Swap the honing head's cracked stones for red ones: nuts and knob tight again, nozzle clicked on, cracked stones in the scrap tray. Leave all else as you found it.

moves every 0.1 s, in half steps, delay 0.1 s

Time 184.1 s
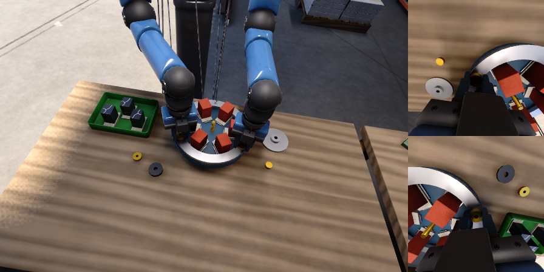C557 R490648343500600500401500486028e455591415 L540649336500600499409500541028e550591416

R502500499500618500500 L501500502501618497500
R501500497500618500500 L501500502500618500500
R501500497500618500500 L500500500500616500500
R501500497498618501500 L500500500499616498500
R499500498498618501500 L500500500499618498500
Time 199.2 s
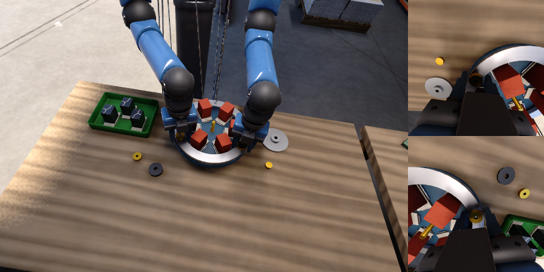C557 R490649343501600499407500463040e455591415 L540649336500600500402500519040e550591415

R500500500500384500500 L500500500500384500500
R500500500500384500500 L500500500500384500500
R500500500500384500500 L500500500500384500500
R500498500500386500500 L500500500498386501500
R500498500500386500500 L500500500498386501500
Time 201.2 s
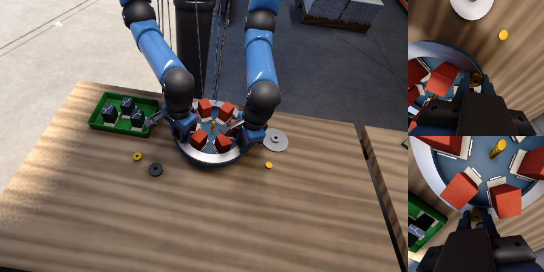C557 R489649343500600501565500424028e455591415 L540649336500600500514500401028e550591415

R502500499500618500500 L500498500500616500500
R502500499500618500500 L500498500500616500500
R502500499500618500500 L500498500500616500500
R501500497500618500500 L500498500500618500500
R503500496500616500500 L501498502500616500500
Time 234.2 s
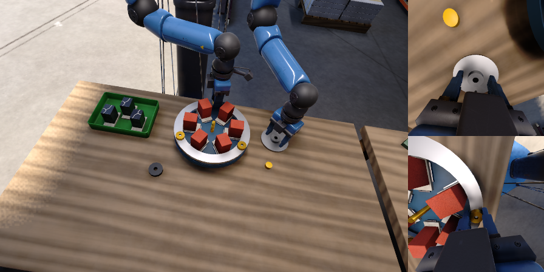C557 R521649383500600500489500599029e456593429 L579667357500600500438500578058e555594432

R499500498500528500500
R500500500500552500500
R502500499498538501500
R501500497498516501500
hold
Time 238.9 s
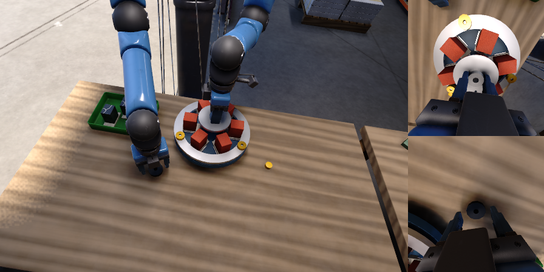C557 R470663321501600500406500466065e453585398 L517634354500600500502500600035e547593426

R499506503 L500504500
R499514503501500502500 L500512500
R499522503 L501518502
R500526500 L500520500
R500520500 L500516500
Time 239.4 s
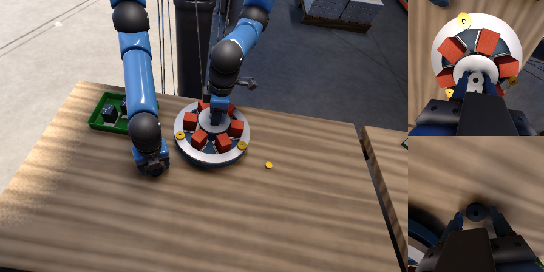C557 R470667322500600500406500466065e454585397 L517638354500600500502500600035e547593427

R500512500 L500508500
hold
hold
hold
hold
L500506500
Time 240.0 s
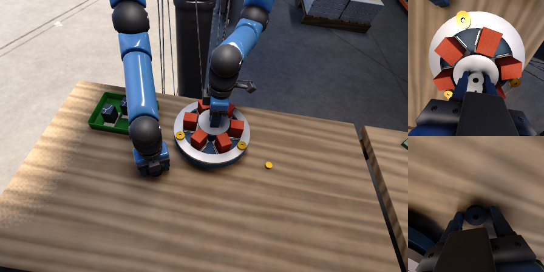C557 R470669322500600500406500466065e454584396 L517639354500600500502500600035e547593427

L500516500
L501526502
L500532500
L498532501
L498528501
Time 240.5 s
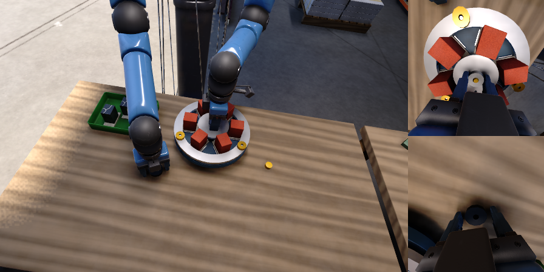C557 R470669322500600500406500466065e454584396 L517645354500600500502500600035e548593428

L500520500
R500500500500500500469 L501512502500500500515
L501504502
hold
hold
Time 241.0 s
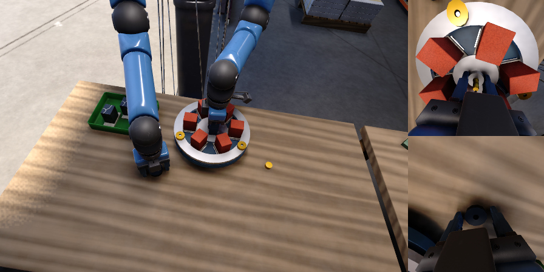C557 R470669322500600500406500466065e454584395 L517650354500600500502500600035e548593428

hold
hold
R500498500500500500490 L500498500
R500488500500500500490 L500488500
R501476502 L500476500
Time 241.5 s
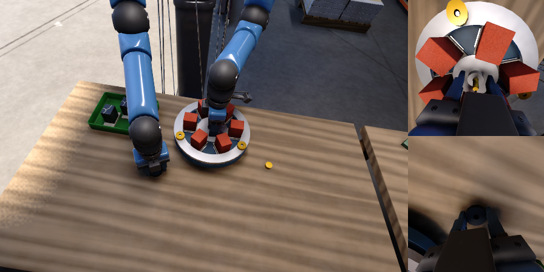C557 R470669322500600500406500466046e454584395 L517650354500600500502500600050e548593428

R501460502 L500464500
R501446502500496500500 L500454500
R505434504500480500500 L500448500
R511426508500458500500 L500450500500498500496
R522422515500430500500 L509462495500490500500
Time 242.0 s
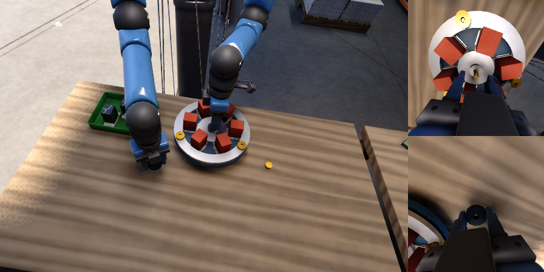C557 R471655322500600500410500456046e453586400 L517639354500600500502500600050e547593427

R533424523500410500500 L522472490500478500500
R544430531501400502500 L540482482500464500500
R555436538501398502500 L560488472500452500500
R559452541502398499500 L583494459500448500500
R559466541502398499500 L601498451500446500500
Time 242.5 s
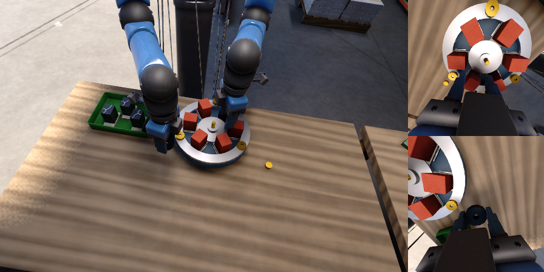C557 R482636330500600499476499403046e455588405 L528633349500600500471500596046e548593424

R558480539500400500500 L608502447500446500500
R558490539500400500500 L606506448500448500500
R559496541500398500500 L605514449499448498500
R558498539500398500500 L597528451499448498500
R556500540502398499500 L581548460499450498500
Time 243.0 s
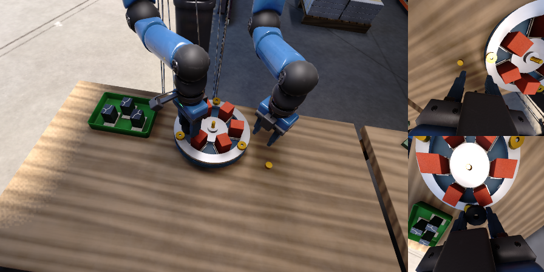C557 R498632341500600499566499425046e459589409 L556635335499600500428500570046e553590415

R556504540502400499500 L562568471499456498500
R555506538500400500500 L538580482499470498500
R552506537500400500500 L518582490499482498500
R542506531500406500500 L505574497499490498500
R533508523500418500500 L500560500
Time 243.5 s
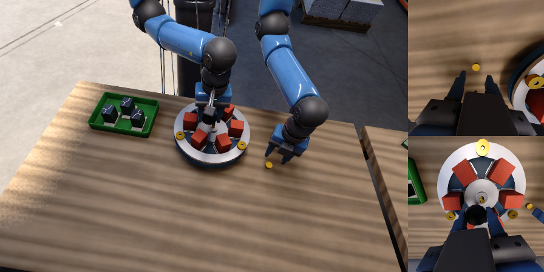C557 R513633352500600500599500511046e463589412 L569655329500600500410500545046e557588408

R519508514502440499500 L497540499
R510508506502462499500 L497524499
R504506503499482498500 L500512500
R501506502 L500506500
hold
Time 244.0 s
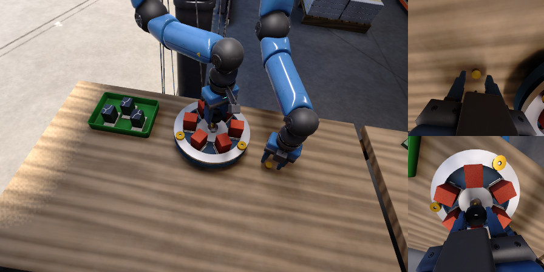C557 R517636354500600500587500549046e465589413 L569663329500600500410500544046e557587406

R500502500 L498500501
hold
hold
hold
R499506498
R499514498
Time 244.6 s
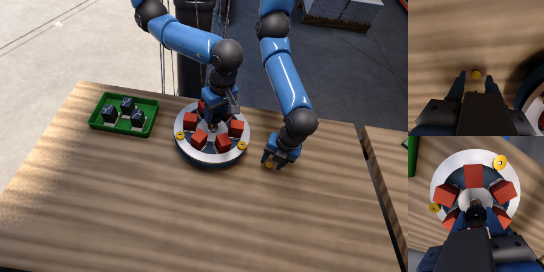C557 R517636354500600500587500549046e465589414 L568663329500600500410500544046e557587406

R500520500
R498522501
R500516500
R500510500
R500504500
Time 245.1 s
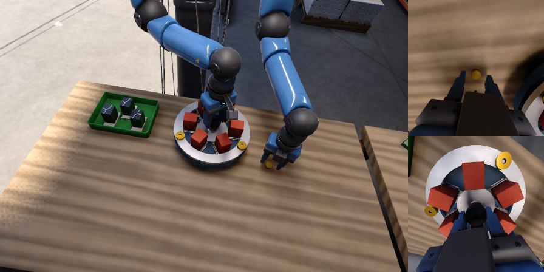C557 R517641354500600500587500549046e464589414 L568663329500600500410500544046e557587406

hold
hold
R500508500
R501518502
R499522503
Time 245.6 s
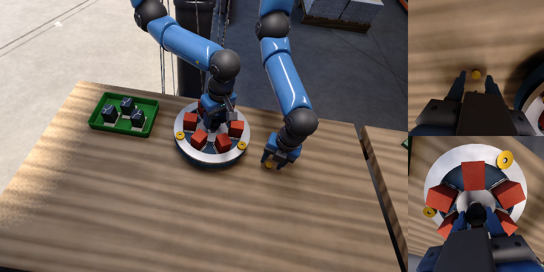C557 R517643354500600500587500549046e464589414 L568663329500600500410500544046e557587406

R500522500500508500500
R500514500500550500500
R500506500500594500500
R500506500500614500500
R500506500500618500500
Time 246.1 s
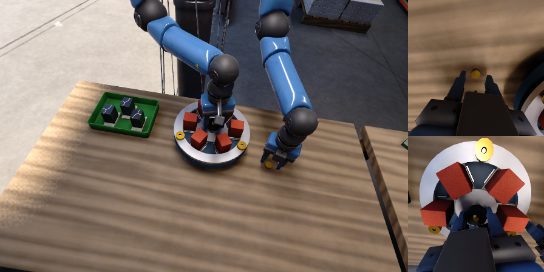C557 R517646354500600500600500504046e464589414 L568663329500600500410501544046e557587406

R500506500502618499500
R500504500502618499500
R500504500500618500500
R500504500500618500500
R500504500500618500500
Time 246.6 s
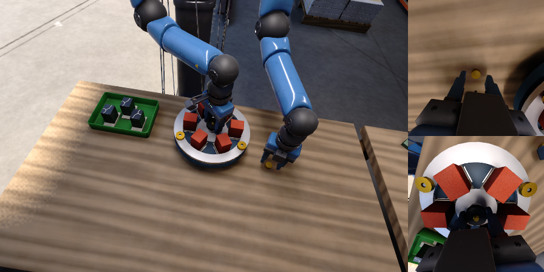C557 R517646354500600500548500413046e464589414 L568663329500600500410501544046e557587406

R502504499500618500500
R502504499500618500500
R502504499500618500500
R502504499500618500500
R502504499500618500500
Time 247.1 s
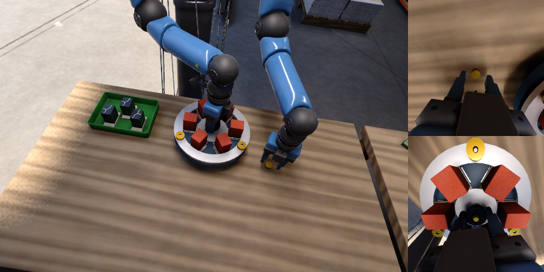C557 R517646354500600500444500417046e464589414 L568663329500600500410501544046e557587406

R502504499500620500500
R502504499500618500500
R501504497500618500500
R501504497500618500500
R501504497498618501500
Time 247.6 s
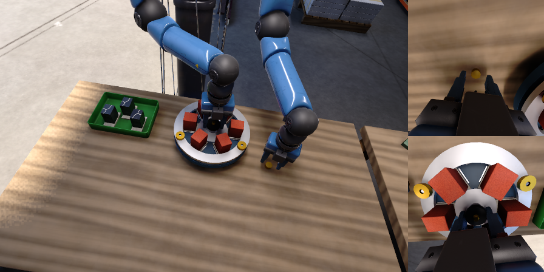C557 R517646354500600500401500514046e464589414 L568663329500600500410501544046e557587406

R501504497500618500500
R501504497500618500500
R501504497500618500500
R499502498500618500500
R499502498500618500500
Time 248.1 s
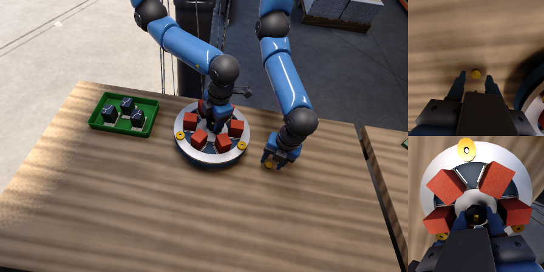C557 R517646354500600500468500595046e464589414 L568663329500600500410501544046e557587406

R499502498500620500500
R499502498500610500511
R499502498500570500500
hold
hold
